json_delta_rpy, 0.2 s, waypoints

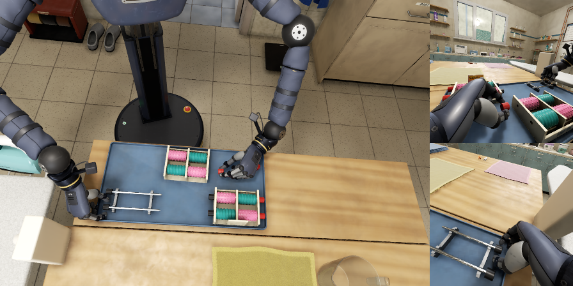R 578 -260 28, 0 45 -89, 92 -34 -17, 16, tips 15 25 124, 15 68 125, 6 44 74, -10 40 66, -22 39 59. L 575 127 43, -7 -79 -61, -86 36 -36, 5, tips 16 -32 124, 16 -59 125, 7 -45 63, -10 -43 56, -22 -42 51. Camera 856 -84 937, -39 22 -89, 31 95 10

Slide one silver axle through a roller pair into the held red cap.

{"right": {"position": {"x": 0.6, "y": -0.1, "z": 1.0}, "thumb": {"thumb_x": -0.1, "thumb_y": -0.2, "thumb_z": 0.0}, "index": {"index_x": -0.2, "index_y": 0.4, "index_z": -0.3}, "middle": {"middle_x": -0.1, "middle_y": 0.1, "middle_z": -0.6}, "ring": {"ring_x": -0.1, "ring_y": 0.0, "ring_z": 0.2}, "little": {"little_x": 0.8, "little_y": 0.3, "little_z": -0.2}}, "left": {"position": {"x": 1.4, "y": -1.9, "z": 0.9}, "rotation": {"roll": -5.0, "pitch": 1.1, "yaw": -1.0}, "grip": 0.00, "thumb": {"thumb_x": 1.2, "thumb_y": -15.3, "thumb_z": -5.3}, "index": {"index_x": 3.2, "index_y": 16.2, "index_z": -5.9}, "middle": {"middle_x": -0.1, "middle_y": 1.0, "middle_z": 1.1}, "ring": {"ring_x": -0.2, "ring_y": -0.4, "ring_z": -0.2}, "little": {"little_x": 0.5, "little_y": 0.4, "little_z": 0.5}}}
